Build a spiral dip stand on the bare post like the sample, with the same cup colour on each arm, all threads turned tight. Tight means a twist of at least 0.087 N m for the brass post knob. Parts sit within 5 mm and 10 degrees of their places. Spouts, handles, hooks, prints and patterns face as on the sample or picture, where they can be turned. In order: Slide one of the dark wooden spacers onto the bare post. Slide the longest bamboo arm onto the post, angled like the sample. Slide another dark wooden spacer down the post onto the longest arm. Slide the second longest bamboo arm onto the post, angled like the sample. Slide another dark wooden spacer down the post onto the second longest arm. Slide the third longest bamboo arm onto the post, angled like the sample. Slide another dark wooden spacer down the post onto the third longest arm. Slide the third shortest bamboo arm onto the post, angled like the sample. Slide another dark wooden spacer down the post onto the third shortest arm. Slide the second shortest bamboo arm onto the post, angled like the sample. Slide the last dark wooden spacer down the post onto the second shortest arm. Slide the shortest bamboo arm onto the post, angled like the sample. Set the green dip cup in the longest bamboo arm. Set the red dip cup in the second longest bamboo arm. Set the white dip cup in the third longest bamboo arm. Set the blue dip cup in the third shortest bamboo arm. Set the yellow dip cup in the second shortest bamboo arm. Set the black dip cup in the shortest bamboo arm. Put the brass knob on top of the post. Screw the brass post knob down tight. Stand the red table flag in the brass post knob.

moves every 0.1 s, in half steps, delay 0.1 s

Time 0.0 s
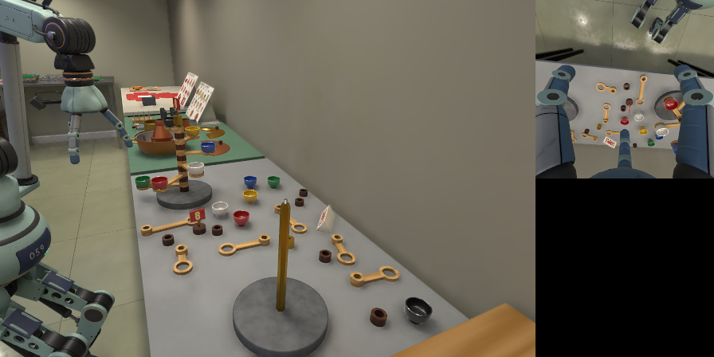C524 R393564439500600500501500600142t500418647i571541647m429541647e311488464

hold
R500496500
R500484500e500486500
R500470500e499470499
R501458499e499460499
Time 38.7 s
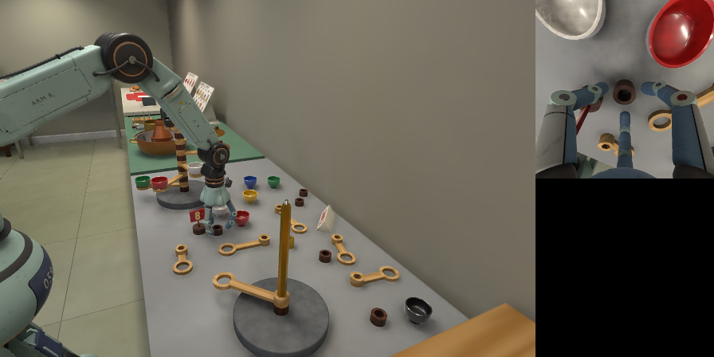C524 R462641474500600500563500422054t500465647i530518647m470518647e421511437

R499516499
hold
hold
hold
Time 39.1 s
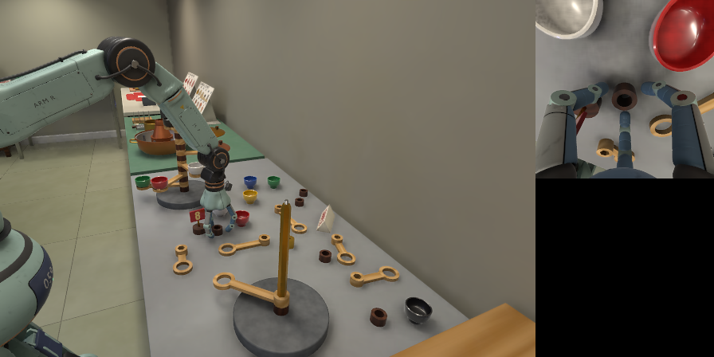C524 R461644474500600500563500422054t500465647i530518647m470518647e422513438

hold
Rt500512500i489494500m510493500
hold
Rt500513500i489493500m511493500
R500498500t500503499i496497499m504498499
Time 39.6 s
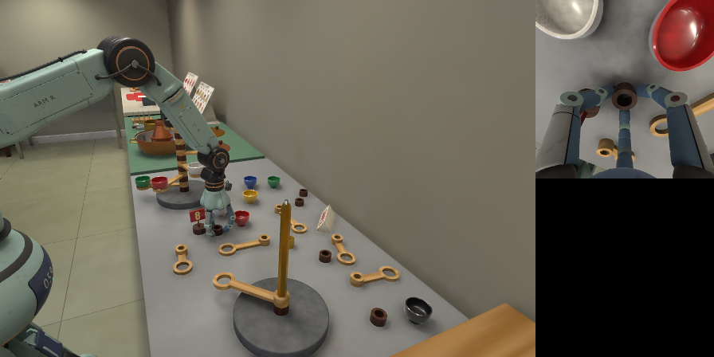C524 R461644474500600500563500422038t500474647i523514647m476513647e422513438

R500484500t500506497i492495496m507496496
R504466499t500510495i487492493m511494494
R517438489501502501500i487492493m511494494
R533418474
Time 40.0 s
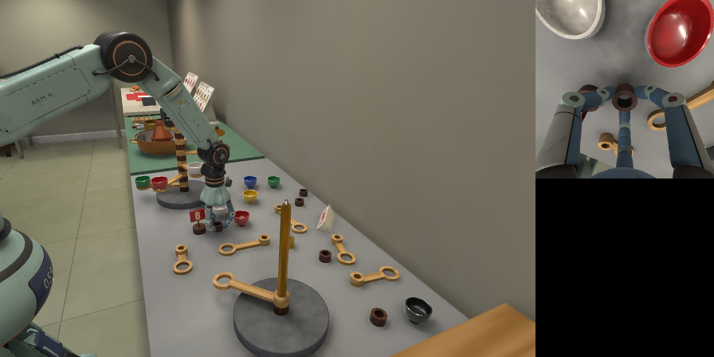C524 R462640474500600500563500422029t500477646i520512646m481511646e421510437

R542412458501488501500
R544416448500472500500t500511496i488492494m511494495
R547418439499460501500
R546422435497454500500t500511495i487491493m512493494
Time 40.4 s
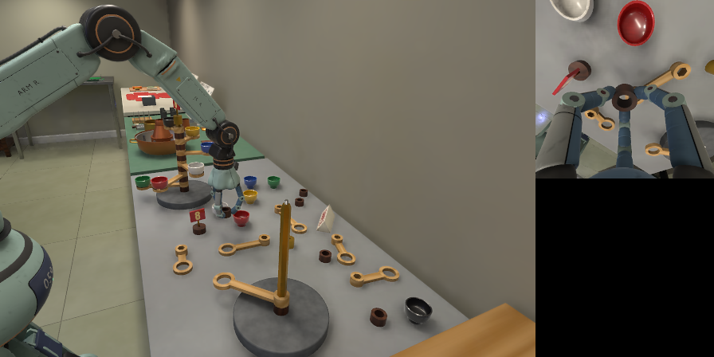C524 R471620464499600501572501431029t500477646i519512646m481511645e421499428

R546424432499452499500
R545426431499450499500m512493495
R545426431499448499500
R545426431499448499500
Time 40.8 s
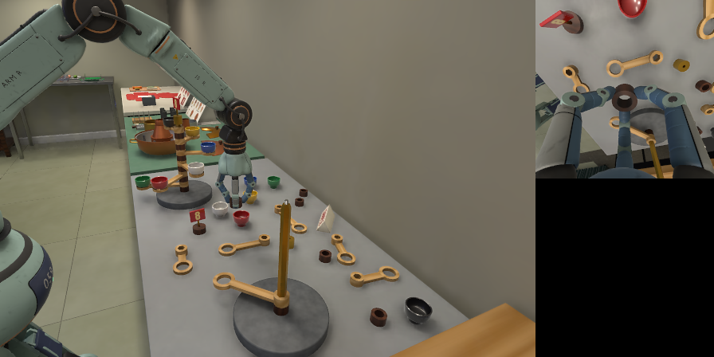C524 R481604449500600500592500462029t500477646i519512646m481511645e420490417

R546426429499448501500
R546430429499448501500
R546430429499448499500
R543428426499448499500
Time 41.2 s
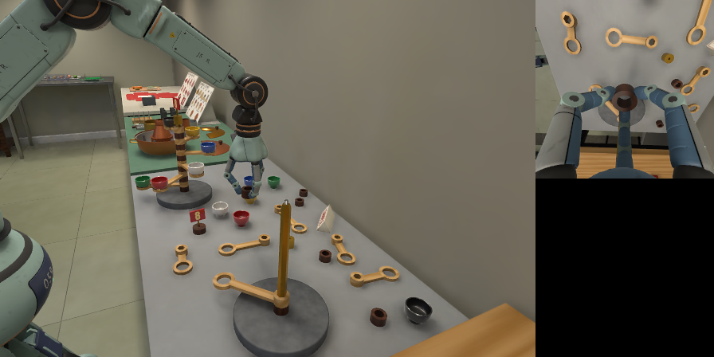C524 R490590436499600500600501495029t500477646i519512646m481511646e419485408

R543428426499448499500i488490493
R543430426500446500500
R543434424499446501500
R544436421497446500500
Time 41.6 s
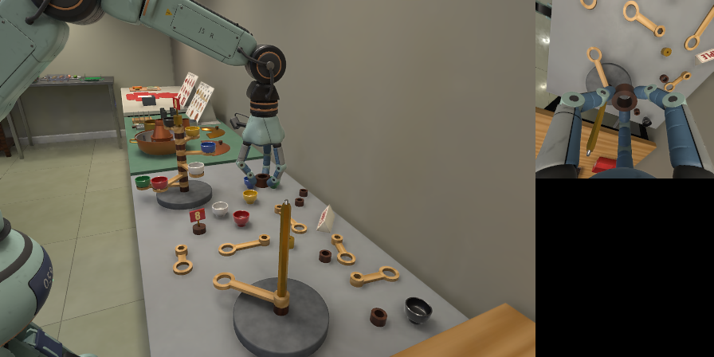C524 R500572418500600500592500538029t500477646i520511646m481511646e420483400

R542442419499446499500
R539450416500448500500
R534464422500456500500
R528480433499466499500
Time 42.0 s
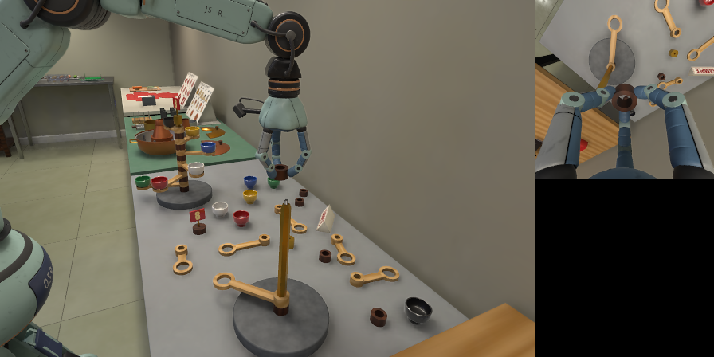C524 R509560400500600500571500570029t500477646i520511646m481511646e423485393

R519490452499476499500m511492495
R511496471497486500500
R505500487499494499500
R501500499500498500500
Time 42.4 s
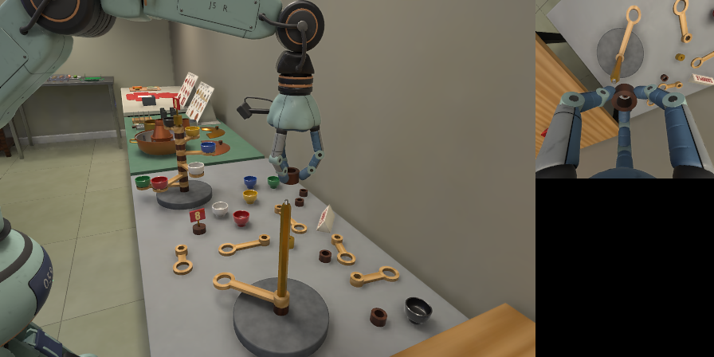C524 R513558391500600499559500581029t500477646i520511646m481510646e426488388

hold
R500500500
hold
hold
hold
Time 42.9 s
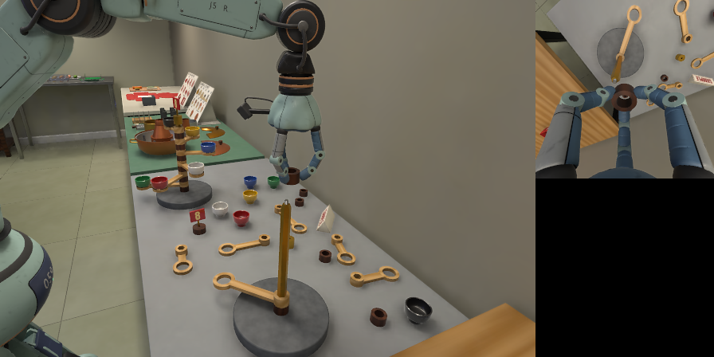C524 R513558391500600500559500581029t500477646i520511646m481510646e426488388

R497510491
R492520483499500501500
R491532478t500512495i488490494
R491538481
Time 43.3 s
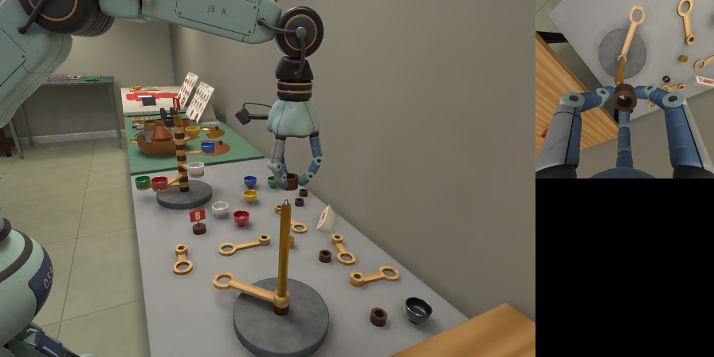C524 R512561388500600499559501581029t500477646i520511646m481510646e426488387

R495536489
R499530496499500501500
R500526500
R501526501501500499500
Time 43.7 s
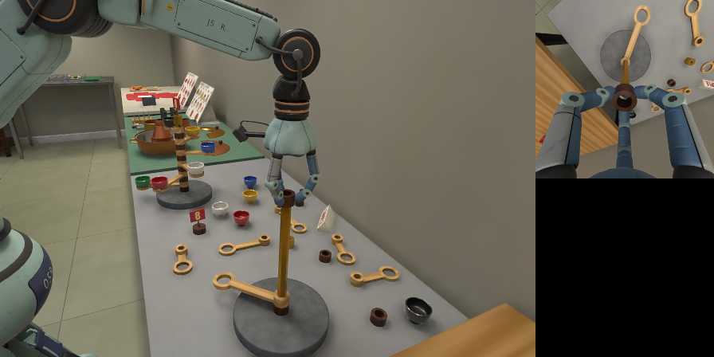C524 R510569386499600498559502581029t500477646i520511646m481510646e426488386

R500532500506500495500
R497542497513500491500
R497544497522500485500
R497542494526500481500
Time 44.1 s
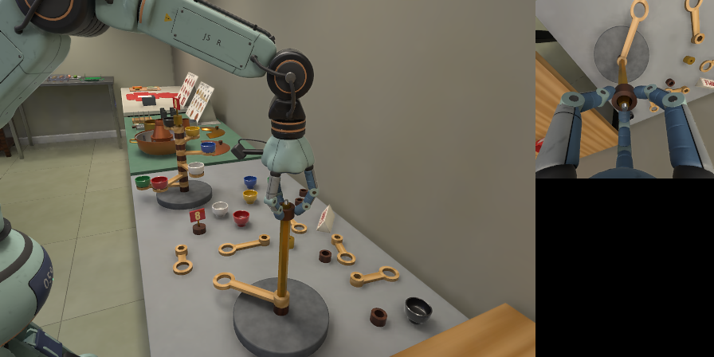C524 R511577386504600505558493581029t500477646i520511646m481510646e426488385

R496540496529500478500
R496540496530500477500t500509497i491490495m509493496
R496540493529500478500t500508498i492490496m507494496
R497548494530500480500t500508498i490489494m510492495
